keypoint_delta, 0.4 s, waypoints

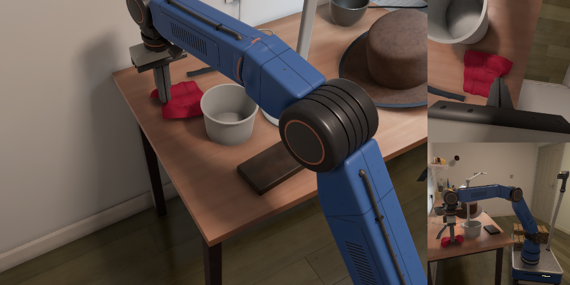R -142 773 845, 0 100 0, -88 0 -47, 2. Camera 1559, -1 75 66, 100 2 0

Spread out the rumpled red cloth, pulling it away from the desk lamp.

R475529487516501508484501491
